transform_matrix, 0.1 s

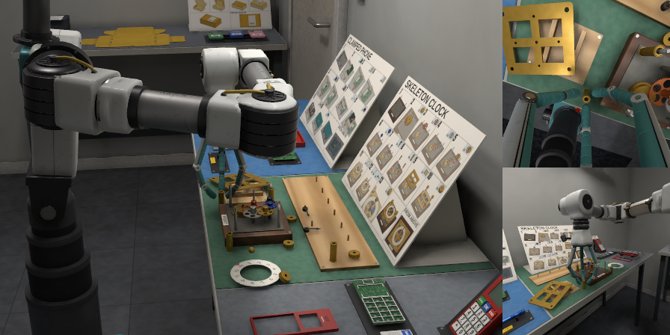R 378 -16 38, 0 0 -100, -21 -98 0, 24, tips 0 -19 199, 16 9 199, -16 9 200. Camera 179 -1413 683, 17 91 -38, 98 -19 -1
matrix: 0.979 -0.206 -0.003 0.378 -0.206 -0.979 -0.003 -0.016 -0.002 0.004 -1.000 0.038; gripper: 0.024; thumb: 0.000 -0.019 0.199; index: 0.016 0.009 0.199; middle: -0.016 0.009 0.200

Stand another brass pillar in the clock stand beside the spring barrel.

matrix: 0.978 -0.206 -0.002 0.378 -0.206 -0.978 -0.002 -0.016 -0.001 0.002 -1.000 0.036; middle: -0.017 0.009 0.200
